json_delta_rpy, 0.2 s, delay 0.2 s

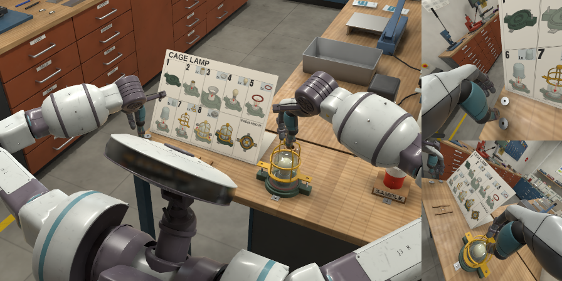R 703 -54 190, 1 1 -100, 83 55 1, 12, tips 22 42 152, 34 74 154, 9 76 154. L 702 480 55, 6 -4 -100, -65 -76 -1, 42, tips 21 -27 153, 34 -89 155, 9 -89 154. Base. Camera -391 -361 1021, 71 36 -60, 45 -89 -1

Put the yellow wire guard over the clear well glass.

{"right": {"position": {"x": 0.0, "y": -0.8, "z": -1.6}, "grip": 0.00}, "left": {"grip": 0.35}}
